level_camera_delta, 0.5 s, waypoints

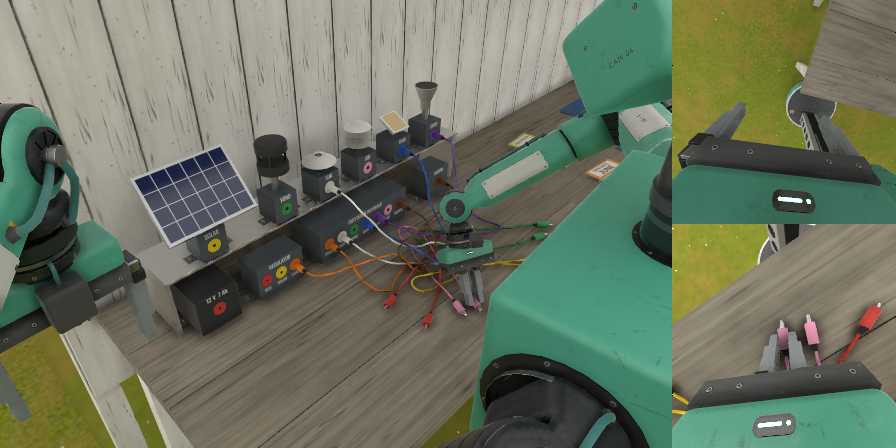R 266 799 845, 17 86 -47, -94 1 -33, 14. L -244 361 317, -1 100 0, 68 0 73, 110. Base. Camera 814, -3 57 82, 100 5 0

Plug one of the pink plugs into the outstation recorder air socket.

R498464506500511500487 L500500501500500500500 B500500500
